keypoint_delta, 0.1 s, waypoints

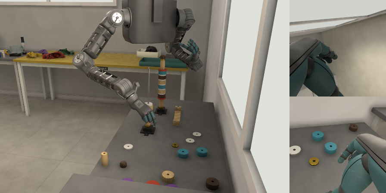R 30 554 1150, 30 92 25, 63 0 -77, 44, tips 15 6 125, 15 88 125, 6 43 74, -10 40 66. L 255 203 1539, -77 -63 -12, -37 29 88, 96, tips 15 12 123, 21 -106 124, 4 -106 125, -13 -107 122. Base. Camera 695, 0 34 94, 100 -1 0

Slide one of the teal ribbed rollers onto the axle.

R500500500504500496497499502t500500500i500499500m500500500r500500500 L500500498500500501500499501 B594439628
